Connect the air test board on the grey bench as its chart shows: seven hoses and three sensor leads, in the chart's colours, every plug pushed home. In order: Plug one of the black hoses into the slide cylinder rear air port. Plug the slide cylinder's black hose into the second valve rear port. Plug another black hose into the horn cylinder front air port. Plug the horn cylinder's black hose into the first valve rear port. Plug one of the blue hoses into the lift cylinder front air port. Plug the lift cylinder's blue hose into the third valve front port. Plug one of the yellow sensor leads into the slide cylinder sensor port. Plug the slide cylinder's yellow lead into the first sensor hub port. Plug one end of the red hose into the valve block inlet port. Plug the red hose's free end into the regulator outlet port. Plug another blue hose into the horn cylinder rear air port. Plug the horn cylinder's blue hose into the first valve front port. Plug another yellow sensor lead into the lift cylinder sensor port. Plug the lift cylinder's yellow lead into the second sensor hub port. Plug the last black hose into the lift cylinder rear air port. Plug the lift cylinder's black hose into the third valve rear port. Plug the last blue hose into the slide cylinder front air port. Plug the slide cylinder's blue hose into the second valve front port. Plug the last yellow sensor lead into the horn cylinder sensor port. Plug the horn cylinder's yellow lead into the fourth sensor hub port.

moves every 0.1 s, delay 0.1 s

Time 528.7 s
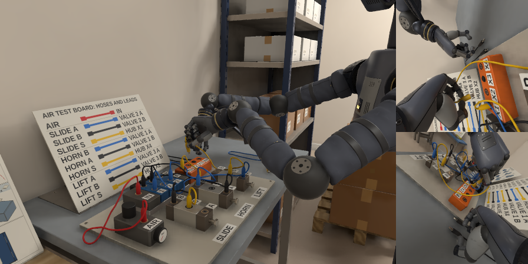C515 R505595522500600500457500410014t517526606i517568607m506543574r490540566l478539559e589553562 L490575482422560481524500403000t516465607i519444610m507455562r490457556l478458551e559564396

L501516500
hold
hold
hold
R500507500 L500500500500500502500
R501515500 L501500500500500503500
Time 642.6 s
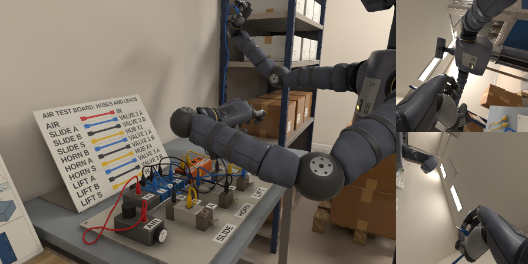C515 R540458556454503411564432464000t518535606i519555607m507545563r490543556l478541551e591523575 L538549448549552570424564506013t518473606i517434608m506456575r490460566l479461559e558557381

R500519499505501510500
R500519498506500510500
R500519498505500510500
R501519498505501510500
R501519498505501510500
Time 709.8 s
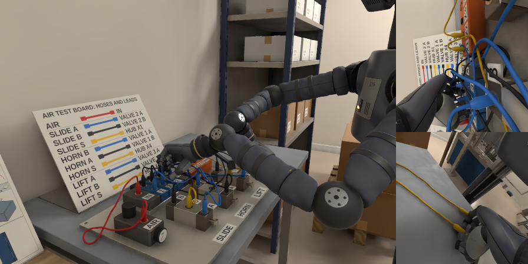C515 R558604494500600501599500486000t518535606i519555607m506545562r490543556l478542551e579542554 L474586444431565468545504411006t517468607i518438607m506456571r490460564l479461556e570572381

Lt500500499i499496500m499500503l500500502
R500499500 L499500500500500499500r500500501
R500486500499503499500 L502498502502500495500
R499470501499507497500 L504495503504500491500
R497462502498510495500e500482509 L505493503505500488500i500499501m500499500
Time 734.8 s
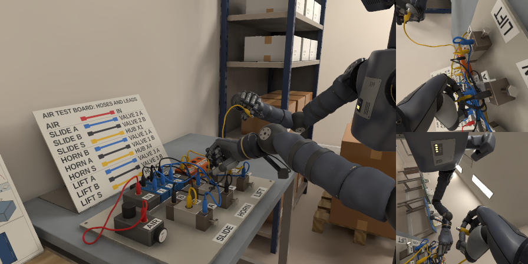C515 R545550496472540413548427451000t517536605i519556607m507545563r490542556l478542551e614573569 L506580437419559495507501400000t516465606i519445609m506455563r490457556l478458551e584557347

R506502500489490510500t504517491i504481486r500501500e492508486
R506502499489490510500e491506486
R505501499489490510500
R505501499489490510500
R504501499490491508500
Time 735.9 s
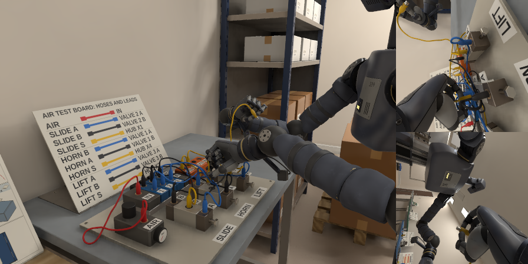C515 R550550495492505400576436491000t518536605i519556607m507545563r490543556l478542551e607579555 L506580437419559495507501400000t516465606i519445609m506455563r490457556l478458551e584557347

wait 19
Rt503517492i504481485
hold
hold
hold
hold
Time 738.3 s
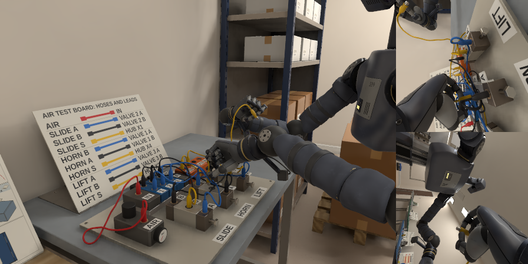C515 R550550495492505400576436491000t518535605i519556607m507545563r490543556l478542551e607579555 L506580437419559495507501400000t516465606i519445609m506455563r490457556l478458551e584557347

hold
hold
hold
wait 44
L500503500501500500500
Rt504517492i504481485 L500505499503500500500
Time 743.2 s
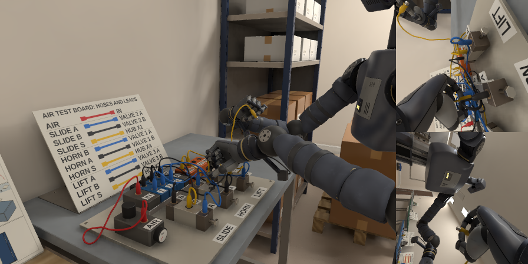C515 R550550495492505400576436491000t518535606i519555607m507545563r490543556l478542551e607579555 L506580437419559495507501400000t516465606i519445609m506455563r490457556l478458551e584557347

L502504500
L503502500
L504501501
Rt503519490i504483486 L504500501
L505500501
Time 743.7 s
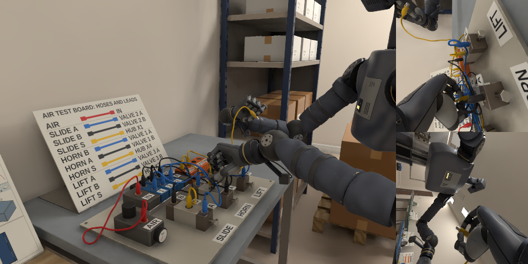C515 R550550495492505400576436491000t519534607i519554606m507545563r490543556l478542551e607579555 L507582437419559497507504400000t516465606i519445609m506455563r490457556l478458551e586558346

L504500501
hold
L499499500
hold
hold
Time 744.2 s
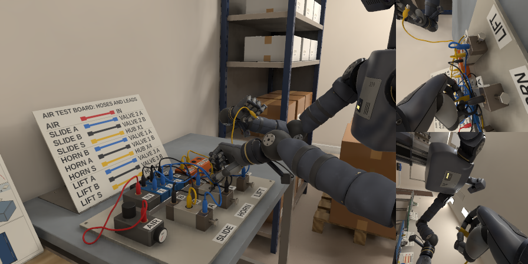C515 R550550495492505400576436491000t520534607i519554605m507545563r490543556l478542551e607579555 L508582438419559496507504400000t516465606i519445609m506455563r490457556l478458551e586558346

hold
Rt501520489i504483488 L500502500
L500504500
L501505499
L501505499
hold
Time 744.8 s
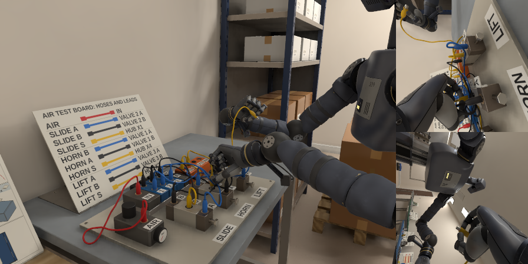C515 R550550495492505400576436491000t519534607i519554606m507545563r490543556l478542551e607579555 L508583437419559497507504400000t516465606i519445609m506455563r490457556l478458551e587559346

hold
hold
L500505499
L500507499
L500509498
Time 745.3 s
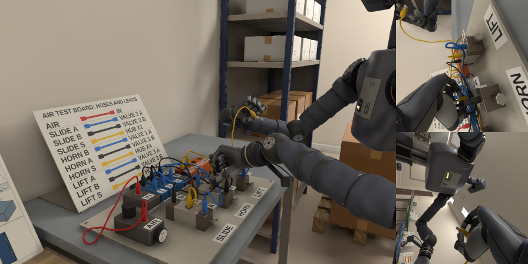C515 R550550495492505400576436491000t519534607i519554606m507545563r490543556l478542551e607579555 L508584437419559497507504400000t516465606i519445609m506455563r490457556l478458551e587559346

L499510498
L499512497
L499513497
L499515496
L498516496
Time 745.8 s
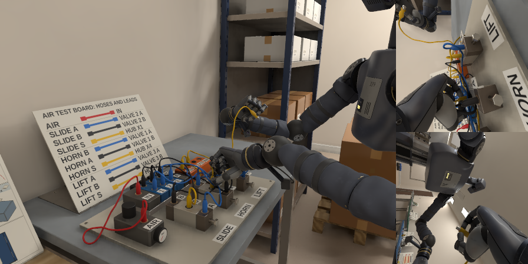C515 R550550495492505400576436491000t519534607i519554606m507545563r490543556l478542551e607579555 L508585437419558497507504400000t515465606i518445609m506455563r490457556l478458551e588559346

Rt502520488i504484489 L498513496
hold
hold
L499508497
L499503498
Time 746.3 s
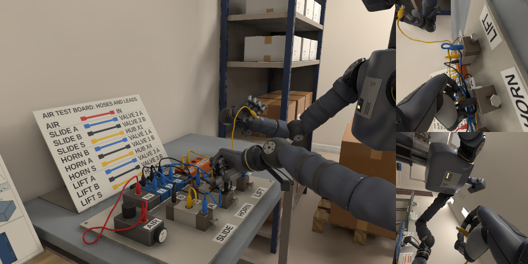C515 R550550495492505400576436491000t519534607i519555606m507545563r490543556l478542551e607579555 L508586437419558497506505400000t514465606i518444609m506455563r490457556l478458551e588560346

L499500500
L499498500
L500498500
L500498500
Lt504478486i505522483
Rt501520487
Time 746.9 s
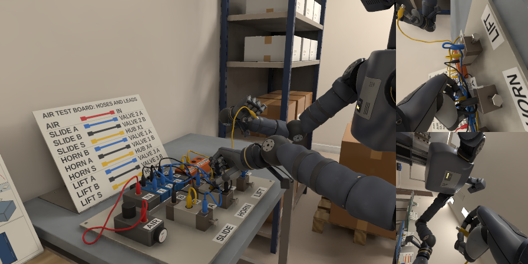C515 R550550495492505400576436491000t519534607i519555606m507545563r490543556l478542551e607579555 L508585437420559496507503400000t516465606i518445609m506455563r490457556l478458551e587560347

hold
hold
hold
hold
hold
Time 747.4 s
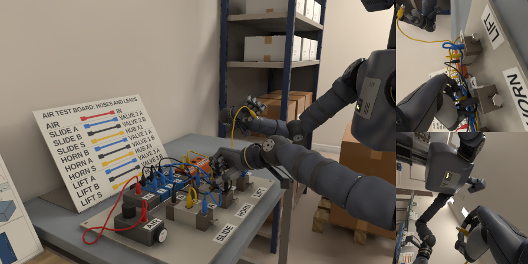C515 R550550495492505400576436491000t519535606i519555606m507545563r490543556l478542551e607579555 L508585437419559496507504400000t516465606i519445609m506455563r490457556l478458551e587560347

hold
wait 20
Rt501520487i504484490
hold
hold
hold
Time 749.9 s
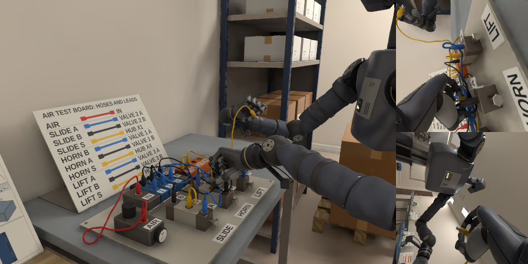C515 R550550495492505400576436491000t518535606i519555607m507545563r490543556l478542551e607579555 L508585437419559497507504400000t516465606i519445609m506455563r490457556l478458551e587560347

Ri504482488
hold
Rt502518490i504482487
hold
hold
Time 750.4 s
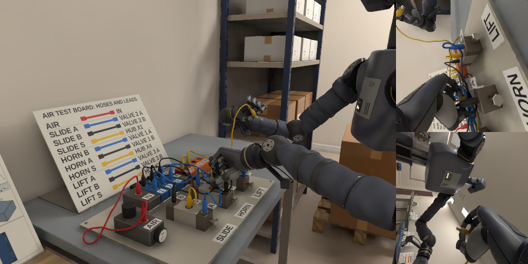C515 R550550495492505400576436491000t517536605i519556608m507545563r490543556l478542551e607579555 L508585437419559497507504400000t516465606i519445609m506455563r490457556l478458551e587560347

hold
hold
hold
hold
hold
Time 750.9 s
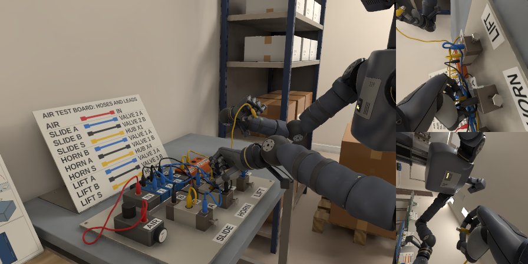C515 R550550495492505400576436491000t516536605i519556608m507545563r490543556l478542551e607579555 L508585437419559497507504400000t516465606i519445609m506455563r490457556l478458551e587560347

hold
hold
hold
Rt504517491i504481486
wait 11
Rt505517491i504481485
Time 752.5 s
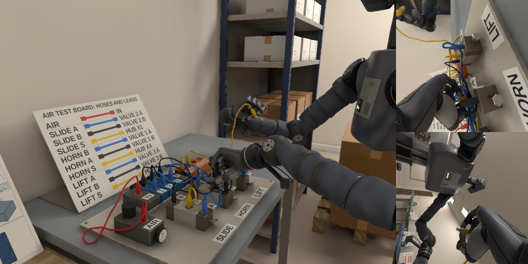C515 R550550495492505400576436491000t516536605i519556608m507545563r490543556l478542551e607579555 L508585437419559497507504400000t516465606i519445609m506455563r490457556l478458551e587560347

hold
hold
hold
hold
hold
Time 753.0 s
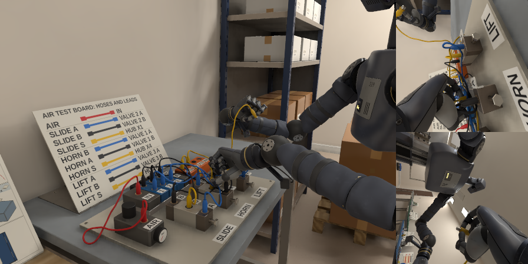C515 R550550495492505400576436491000t518536605i519556608m507545563r490543556l478542551e607579555 L508585437419559497507504400000t516465606i519445609m506455563r490457556l478458551e587560347

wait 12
Rt503517492i504481484
hold
L500501500
L500502500i505521484
Lt503485492i503514489m500501503r500501502l500501501
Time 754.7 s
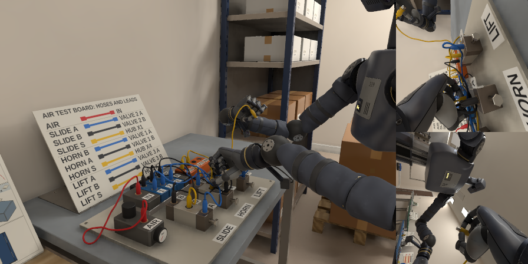C515 R550550495492505400576436491000t518535606i519555606m507545563r490543556l478542551e607579555 L508585437419559497507504400000t516465606i519445609m506455563r490457556l478458551e587560347

Ri504482487 Lt502497498i500500496m500502507r500501504l501501503
Lt502505500i499491499m500501506r500502508l501502507
Rt504519490i504483487 Lt502507500i499490499m500500508l500501505
Lt502508501i499491500r500500504l500501503
Li500496500m500500505r500500502l500500502
